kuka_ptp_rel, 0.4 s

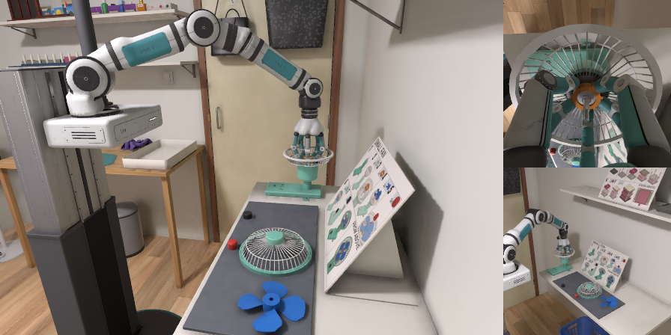R joints -24 63 61 0 56 83, 697 279 1049, 0 0 -100, 51 -86 0, 37, tips 0 -32 146, 26 -7 145, 15 19 146, -13 20 146, -25 -7 146. Torso joints 900. Base. Camera 683 -851 1405, -17 93 -33, 99 16 -3

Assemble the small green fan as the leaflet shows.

PTP_REL {A1 0.04, A2 -0.06, A3 0.07, A4 0.17, A5 -0.04, A6 44.44}
GRIP(21.9)
SET_index({index_x 1.4, index_y 0.5, index_z 0.2})
SET_middle({middle_x 0.3, middle_y 1.1, middle_z 0.7})
SET_ring({ring_x -0.4, ring_y 1.2, ring_z 0.8})
SET_little({little_x -0.9, little_y -0.3, little_z 1.1})
